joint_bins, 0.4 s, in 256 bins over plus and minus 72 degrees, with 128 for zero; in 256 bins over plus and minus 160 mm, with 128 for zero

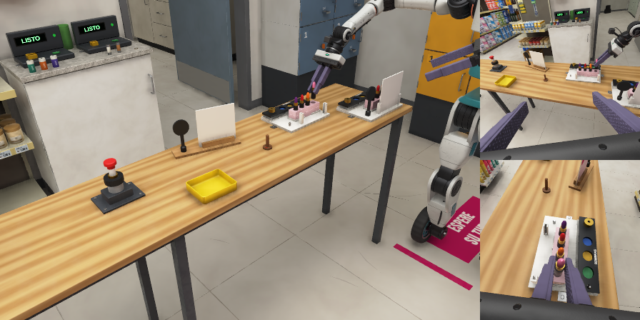R joints 45 89 -65 90 -92 32 1, 515 -567 911, 62 0 -78, 0 -100 0, 19. L joints 64 23 -46 93 78 -63 165, 574 -57 1130, 32 -80 -50, -93 -37 0, 128. Torso joints 403. Base. Camera 1759 490 1531, -53 -68 -51, -77 64 -4

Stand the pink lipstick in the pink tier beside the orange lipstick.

127 127 128 127 128 127 128 28 128 128 128 128 128 128 128 255 128 128 128 128
